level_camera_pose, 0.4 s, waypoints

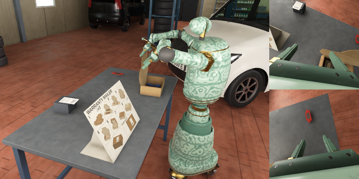R 91 547 1974, -53 85 7, 27 9 96, 60. L 91 475 1440, -64 77 6, 12 2 99, 108. Base. Camera 1571, 2 43 90, 100 -4 0
R523637743447585507527509596060 L523619610436577506512502599108 B500500500

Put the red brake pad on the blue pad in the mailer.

B523486511
